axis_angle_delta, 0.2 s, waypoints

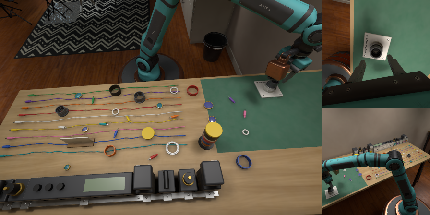R 449 676 871, 0 0 -100, 89 45 0, 62. Base. Camera 961 160 1432, -52 -5 -85, -2 100 -5

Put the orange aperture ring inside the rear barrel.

position: 2.0 -4.4 1.4; rotation: 0.14 -0.11 0.98 1.0
base: 0.0 0.0 0.0
